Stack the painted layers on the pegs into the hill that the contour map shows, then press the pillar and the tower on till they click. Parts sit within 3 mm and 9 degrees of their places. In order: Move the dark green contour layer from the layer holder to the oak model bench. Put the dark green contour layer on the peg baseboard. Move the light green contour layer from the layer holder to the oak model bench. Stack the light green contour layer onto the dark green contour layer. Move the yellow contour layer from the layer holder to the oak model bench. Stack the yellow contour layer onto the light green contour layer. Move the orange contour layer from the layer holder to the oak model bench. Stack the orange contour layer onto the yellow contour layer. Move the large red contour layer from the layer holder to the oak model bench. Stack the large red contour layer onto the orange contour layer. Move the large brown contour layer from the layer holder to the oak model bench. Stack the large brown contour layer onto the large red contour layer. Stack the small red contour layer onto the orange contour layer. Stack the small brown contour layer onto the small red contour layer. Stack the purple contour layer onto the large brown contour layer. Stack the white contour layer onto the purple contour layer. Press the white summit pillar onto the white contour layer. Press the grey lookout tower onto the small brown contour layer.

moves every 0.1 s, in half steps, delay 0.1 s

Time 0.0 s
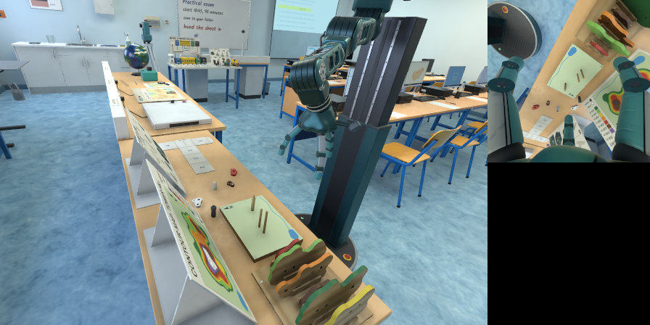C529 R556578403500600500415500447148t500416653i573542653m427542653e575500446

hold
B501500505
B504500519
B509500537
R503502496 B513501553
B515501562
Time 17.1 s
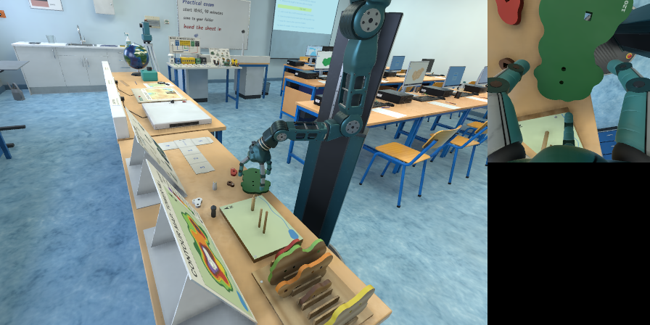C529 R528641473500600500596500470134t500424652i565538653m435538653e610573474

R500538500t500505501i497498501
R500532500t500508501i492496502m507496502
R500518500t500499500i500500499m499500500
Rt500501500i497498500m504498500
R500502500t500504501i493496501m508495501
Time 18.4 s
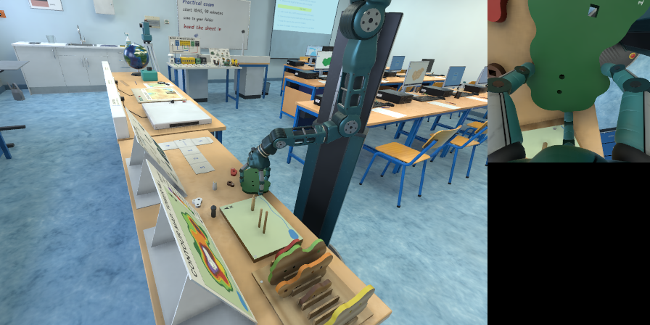C529 R528649473500600500595500470117t500433653i556533653m440534653e608574473

R499448476500496500500
R494426453498492502500
R495418431496486499500
R496418411496482499500
R497424401496482501500
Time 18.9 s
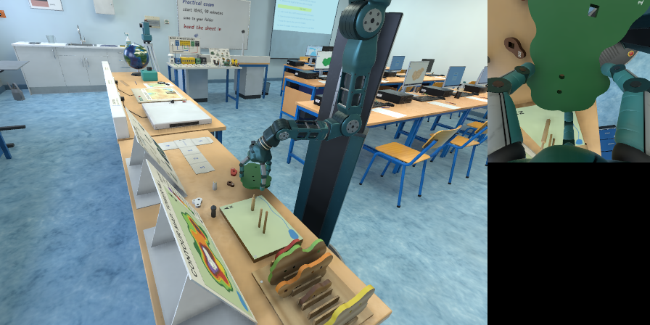C529 R527635464500600498597500475117t500433653i556533653m441534653e609573475

R498432391496480501500
R501440385496478499500
R504452379496478499500
R508464380498478500500
R511480384500478498500
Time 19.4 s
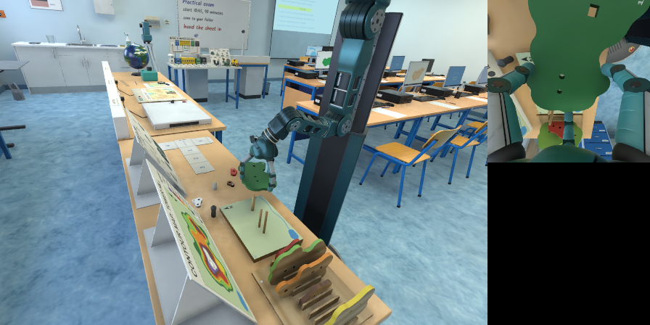C529 R528618435499600496600501494117t500433653i556533653m441534653e599574474

R514496395502480498500
R514508411502482498500
R514516427504484501500
R512516443504488501500
R510512457502492498500
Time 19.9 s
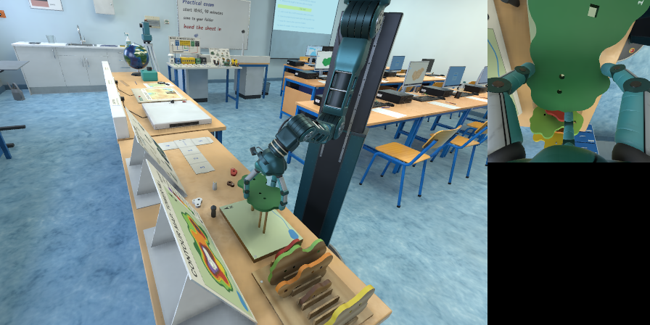C529 R531618409500600499599500512117t500433653i556533653m441534653e589573463

R505506476i490496501
R503502492500498500500i490496501
Ri490496501m512494501
Ri490496501
Ri490496501m512494501
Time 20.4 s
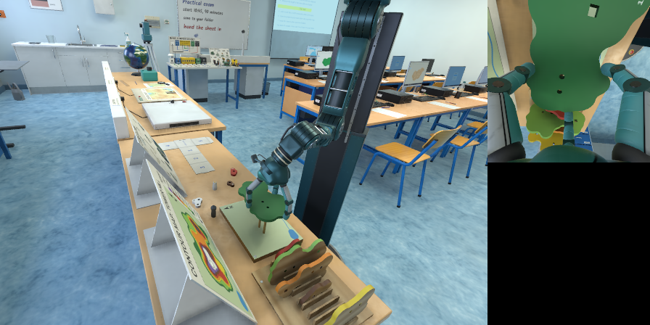C529 R533620403500600500599500516117t500433653i556533653m441534653e587573459

Ri490496501m512494501
R498500500i490496501m512494501
R498502500i490496501m512494501
R498508500500500502500i490496501m512494501
R500516500i490496500m512494501
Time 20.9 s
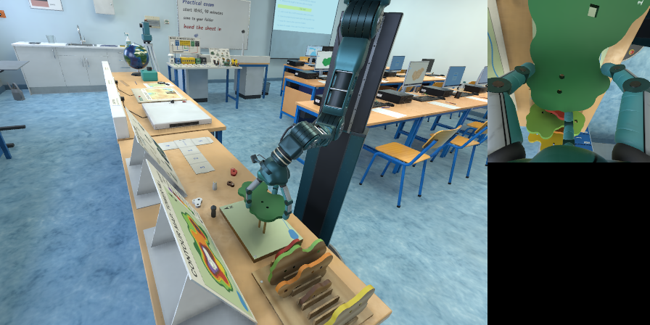C529 R533620403500600500599500516117t500433653i556533654m441534653e587573459

R502528500i490496500m512494501
R502540500i490496500m512494501
R500550500i490496501m512494501
R500556500i490496501m512494501
R500558500i490496501m512494501
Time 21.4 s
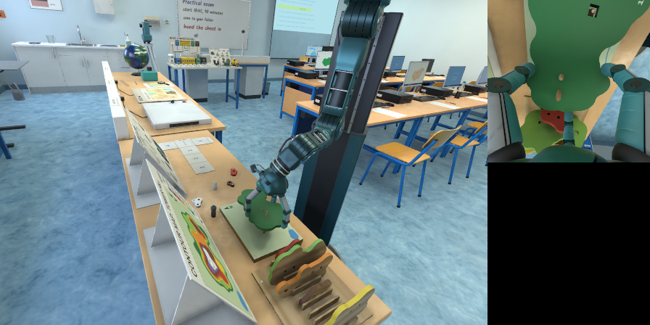C529 R533631403500600500599500516117t500433653i556533653m441534653e588573460

R500558500i490496501m512494501
R500550500i490497501m512494501
R500540500i490496501m512494501
R500526502i490496501m512494501
Ri490497501m512494501
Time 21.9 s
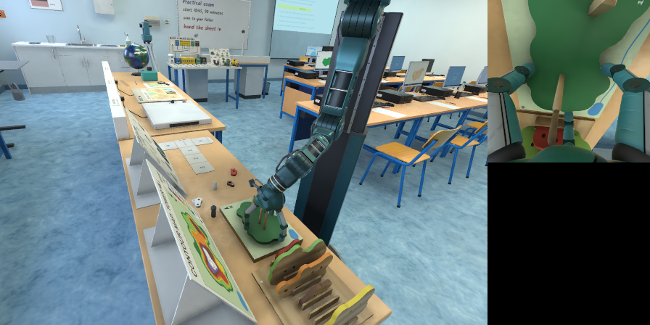C529 R533644403500600500599500516117t500433653i556533653m441534653e587573459

Ri489497501m512494501
Ri489497501m512494501
Ri489497501m512494501
Rt500504501i495498501m506497501
Rt500499500i500500501m500500501
Ri501501500m499500500
Rt500498500i502501500m499501500
R500502500t500498500i502501500m499501500
Rt500497500i503502500m498501500
Rt500494500i507504500m495503500
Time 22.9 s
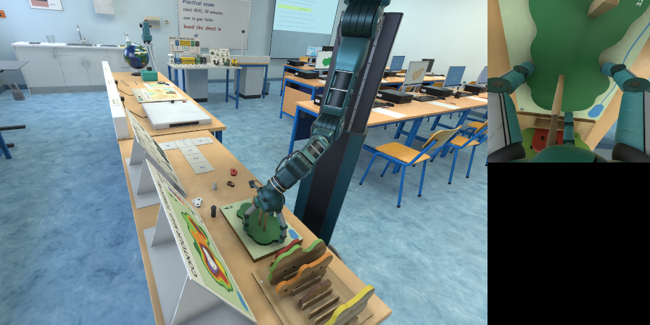C529 R533645403500600500599500516122t500430653i558533654m438536653e587573459

Ri509505499m497502500
Rt500497499i509505498m499501499
hold
Ri501500499
Ri498499500
hold
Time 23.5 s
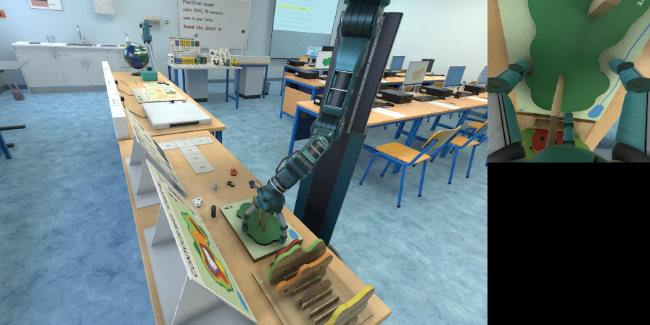C529 R533645403500600500599500516135t500425652i567539652m435537652e587573459

hold
R501480496496508497500
R503460490493516495500
R507452481487530492500
R508454471481542487500t500503500i497498500m503498500
R509454461476552485500t500508500i492496500m508495500
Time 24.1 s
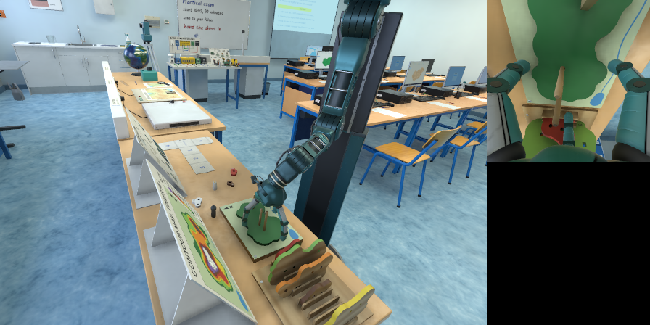C529 R534638401502600494600498503134t500425652i566538652m435537652e587573459

R510454455474558484500t500511500i489494500m511494500
R511458449472560484500t500510500i489494500m511494500
R511464447472558482500t500507500i489494500m511494500
R511466447472558482500t500504500i489494500m511494500
R509470449472560482500t500505500i489494500m511494500
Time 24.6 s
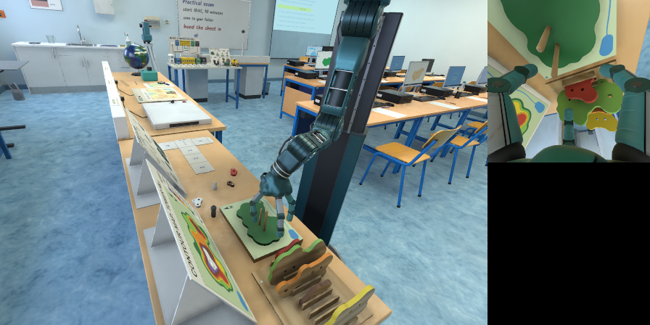C529 R536626388506594467587479456105t500438652i553530652m448530652e584572454

R508472453472560480500t500507500i489494500m511494500
R508474455473558478500t500509500i489494500m511494500
R507474459473558478500t500509500i490494500m510494500
R505476462475560478500t500509500i490494500m510494500
R502478466479560479500t500512500i490494500m510494500
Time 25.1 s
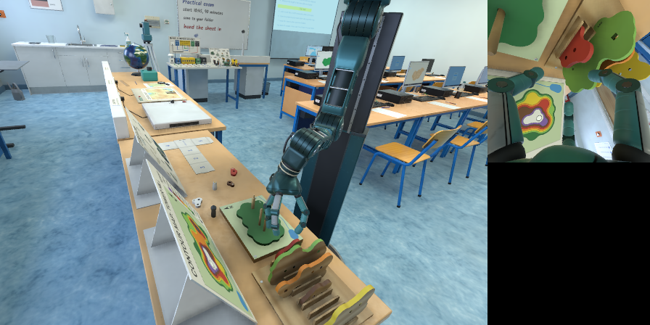C529 R539619374497582443546450427074t500448652i537521652m464521652e583570450

R502480470481560477500t500512500i490494500m510494500
R499482476481562477500t500512500i491495500m504498500
R497484477483562478500t500512500i496498500m504498500
R492484481485562476500t500512500i497498500m503498500
R492484485485562476500t500501500i496498499m505497499
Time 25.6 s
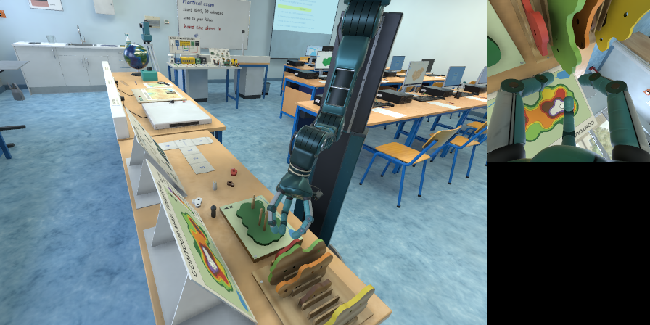C529 R539613366477573436490432427044t500466652i524514652m475515652e582569447

R491484489487562476500t500503498i491495497m509495497
R493484491489562474500t500501500i499500500m499500500
R495486491491562475500t500505499i498499499m502499499
R495488491491562475500t500507499i496498498m504498498
R499490492493562473500t500501501i503502501m498501501
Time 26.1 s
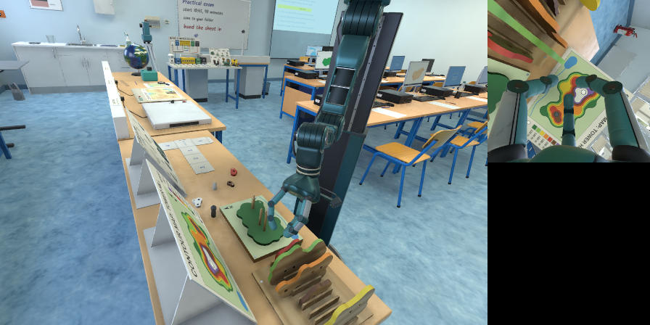C529 R536609363459574447439434456032t500473652i519511651m480512651e580568443

R503494494494562471500t500500501i500500501m500500501
R507498495496562471500t500498501i505503502m495503502
R511500495496562469500m497502501
R515500494496560469500
R515504496498560467500
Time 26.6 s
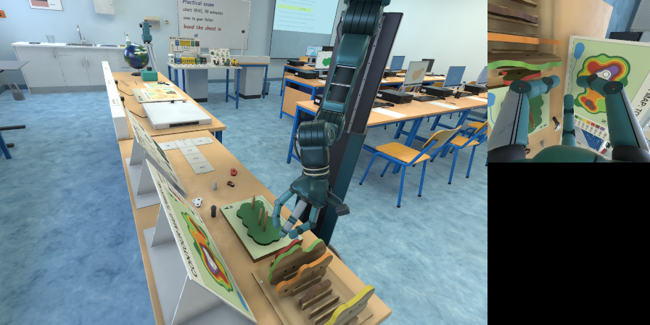C529 R537608362455584470411454504033t500474652i521512652m479512652e578565437

R515506496500560466500
R514506498500558466500
R514506498500558468500
R514510500500556468500
R512514502500552470500
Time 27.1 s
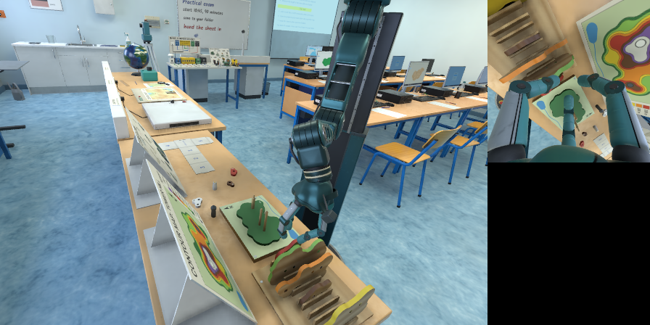C529 R542610362472595491417481553035t500474652i522513652m478513652e575562433

R510516501500548472500
R508516501501540476500
R506516503501534480500
R504514503500528484500
R504512503502522488500
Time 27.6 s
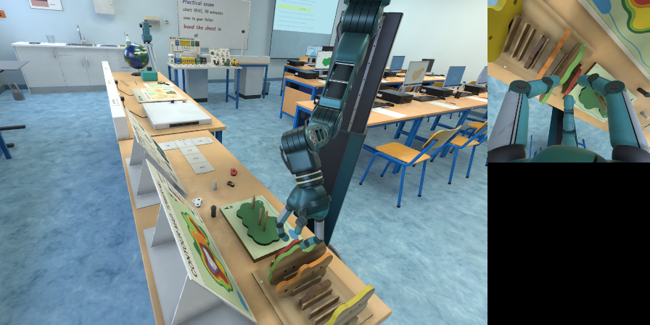C529 R545614362494600499443497582035t500474652i522513652m478513652e573561433

R504506501501512492500
R502502500
hold
hold
R500516500t500504500i496498500m504498500
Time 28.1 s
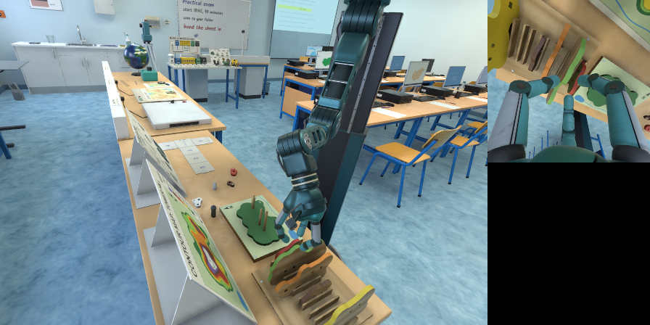C529 R546615362501600500452500588035t500474652i522513652m478513652e572561434

R500532500
R500536500t500504500
R500530500
R500516500t500506498i492495497m508495497
R500504500t500501500i499499500m501499500
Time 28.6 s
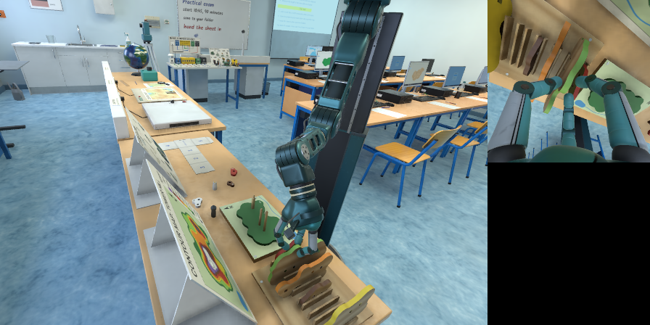C529 R546623362501600500452500588026t500479652i518511652m481511652e572561434

Rt500504499i494497498m506497498
Rt500510496i488493494m512493494
Rt500502501i498499501m502499501
Rt500496502i503502503m495503503
Rt500507496i495497497m505497497
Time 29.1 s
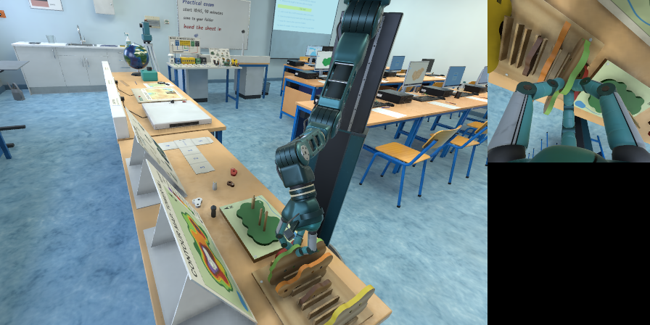C529 R546623362501600500452500588012t500482652i511506650m489506650e572561434

Rt500518490i481489486m519489486
Rt500526485i471483477m530483477
Ri476486481m524486482
Rt500526485i480488485m520488486
Rm519489486
Ri481488485m518488486
R500500500i481488485m518488486
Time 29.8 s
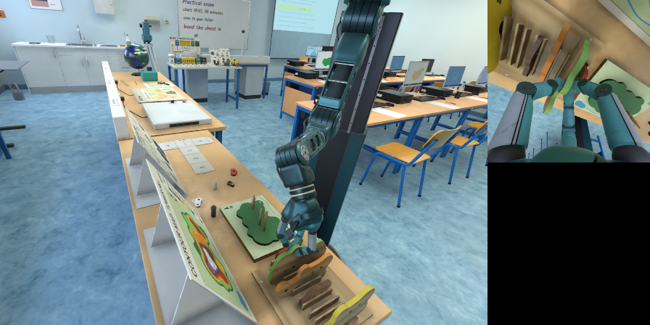C529 R546623363501600500452500588004t500483651i506503648m494503648e572561434

R500484500i481487485m518488486
R498454500500500502500i482487485m518488486
R486424500487496508500i482487485m518487486
R467404502467488522500i482487486m517487486
R447402517457480537500i483486486m517487486
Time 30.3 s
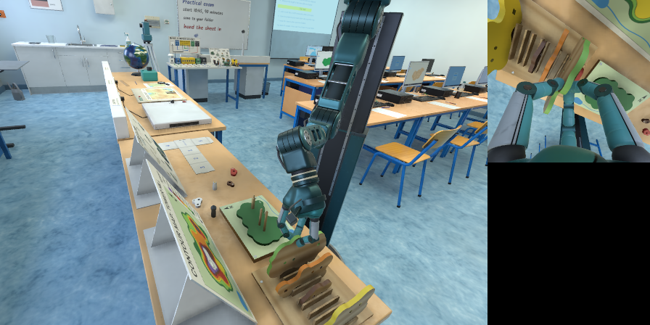C529 R544611362496600493450504586004t500483651i506503648m494503648e573562435

R432410539455476549500i483486486m517486486
R425438565464472558500i483486485m517486486
R426470589477470564500t500527484i483485485m517486486
R435496608492472563500i484485485m516486486
R450514618503478557500i484485486m516485486
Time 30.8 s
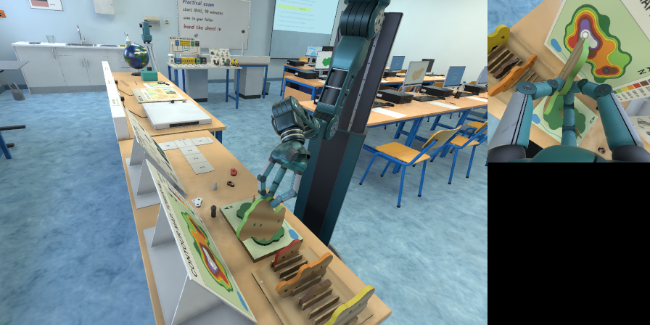C529 R524594377458580457428499569004t500483651i506503648m494503648e579571455

R468526623510482550500i484485486m516485486
R483536627517486543500i484485486m516485487
R493542628520488535500i484485486m515485487
R501544627522492529500i485484486m515485487
R510548624527494528500t500527483i485484486m515485487
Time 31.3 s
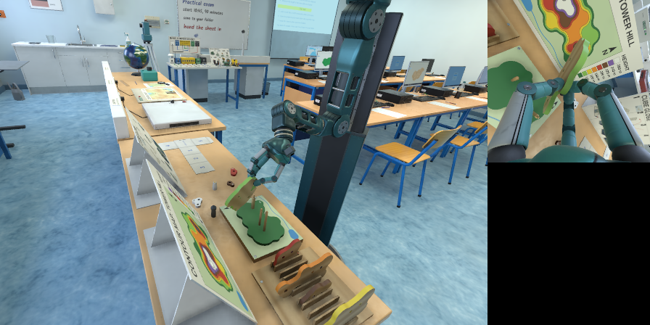C529 R518602410436563456425463555004t500483651i506503648m494503648e597574473

R516550623529496526500i485484486m515485487
R522552622529500522500i485484486m514485487
R529554619532502520500i486484487m514485487
R535556616538504519500t500528483i486484487m514485488
R539560614542506520500i486484487m513485488
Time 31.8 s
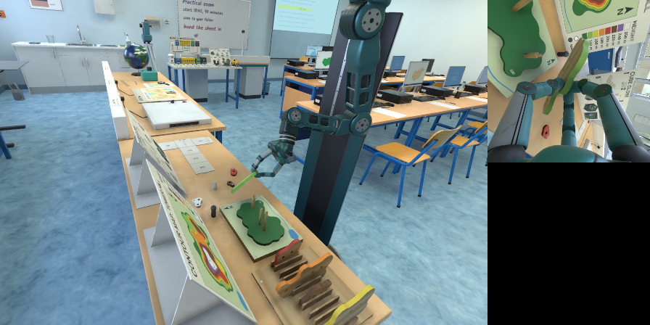C529 R523615443424557469435435539004t500483651i506503648m494503648e619571476

R544562607542506520500i486484487m513485488
R548562595542506518500i487484487m513485488
R546560581542508516500i487484487m513485488
R541556568538506515500t500528482i487484487m512484488
R535548553531504512500i487483487m512484488
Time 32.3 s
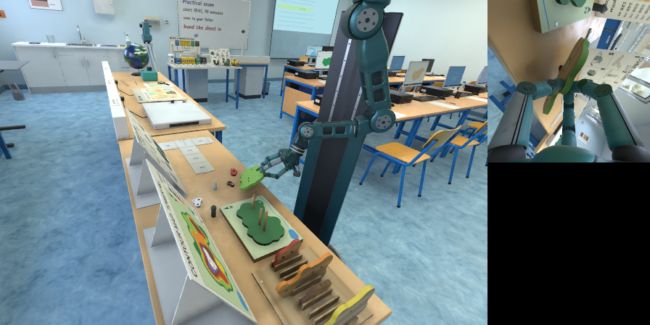C529 R534630468414550493449415514004t500483651i506503648m494503648e635565468

R531540542525504507500i488483488m512484489
R525536527518504504500i488483488m512484489
R521536513i488483488m511484489
R518540504i489483488m511484489
R514544502i489483489m511484490
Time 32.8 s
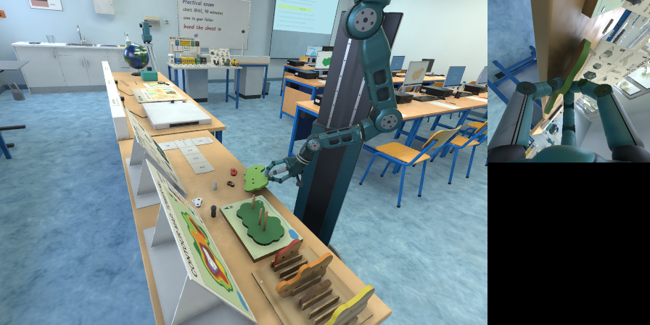C529 R540640476411545502455411501004t500482651i506503648m494503648e638563464

R510542501t500526485i478488482m521488482
R506536501
R504524501
R502512500
hold
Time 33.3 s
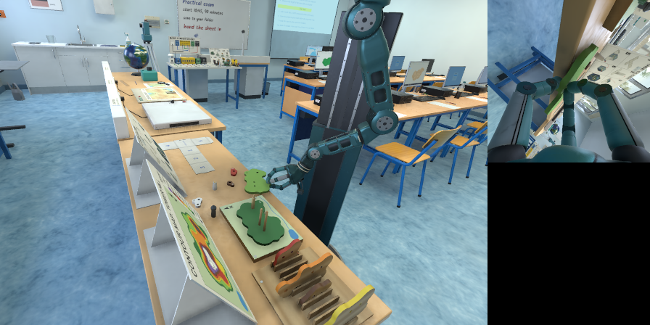C529 R542648476410544502456410501005t500480653i506503647m495503647e635565463

hold
Rt500524487i483490487m517490487
Rt500510497i497498500m503498500
Rt500472506i530517511m470517511
Rt500442501i563537507m436537507
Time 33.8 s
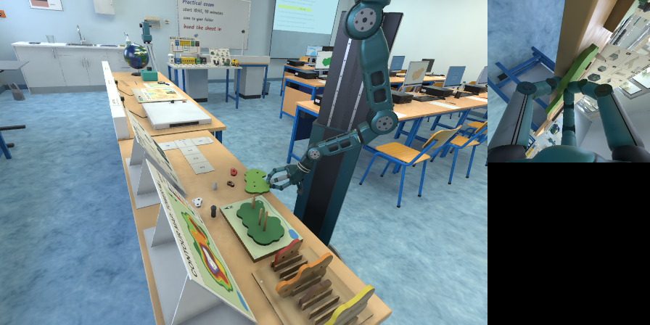C529 R542649476411545502455411501007t500479654i506504648m494503648e635565463

R500500502t500439497m440534504
Rt500466496
Rt500486495i519511494m482511494
Rt500496499
Rt500496498i505503498
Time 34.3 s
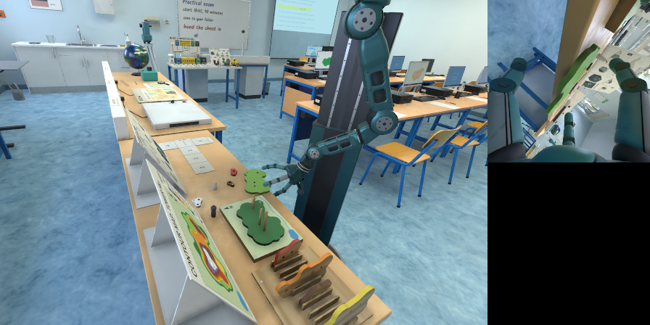C529 R542649476411546502454411501145t500418654i570540654m430540654e635565463

hold
R502498500498502500500
R510486501492510497500
R518476502483518494500
R512468504471532490500
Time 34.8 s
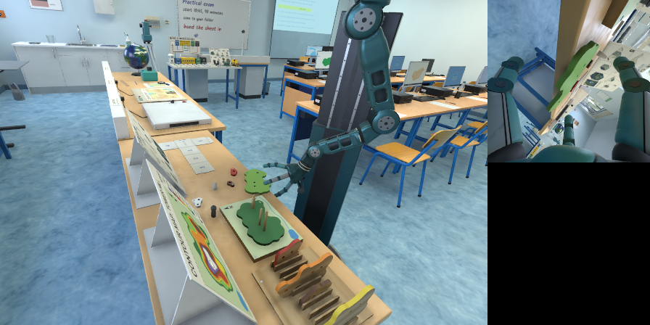C529 R544647477412547505453412507148t500416652i573542653m427542652e636564462

R501462506461546487500t500504500i498499500m503499500
R493460509456552484500t500510500i493496500m507496500
R489460511454556484500t500513500i490494500m510494500
R482462512454560482500t500511500i491495500m510494500
R480468512454562482500t500507500i491495500m510494500
